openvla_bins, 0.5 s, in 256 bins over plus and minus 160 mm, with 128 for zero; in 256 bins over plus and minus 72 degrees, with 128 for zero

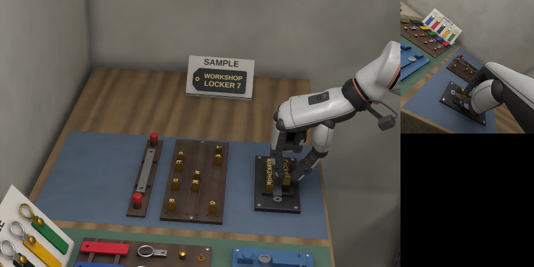R 174 76 1327, -20 83 52, -97 -23 -1, 1, tips 22 50 176, 23 80 178, 9 64 90, -14 60 80, -31 59 73. Base. Camera 799, 3 -86 -51

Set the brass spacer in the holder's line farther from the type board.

128 131 131 127 128 128 0 128 128 128 128 128 128 128 128 128 128 128 128 128 128 128 128 128 128
